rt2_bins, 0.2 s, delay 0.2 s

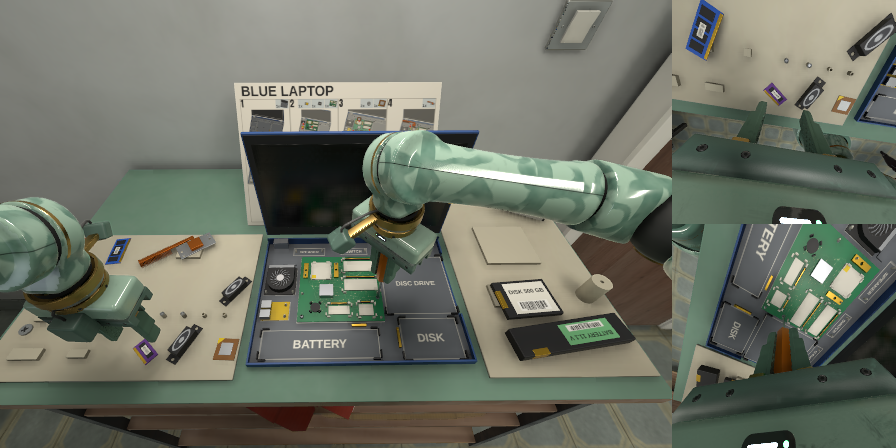R 422 -83 100, 1 -1 -100, 72 69 0, 16. L 332 296 82, 0 0 -100, -5 -100 0, 47. Base. Head -1 47. Camera 150 -1 508, 68 -1 -73, -1 -100 0

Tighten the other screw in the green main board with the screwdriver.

0 128 128 128 128 128 38 231 128 128 128 128 128 128 146 128 128 128 128 128
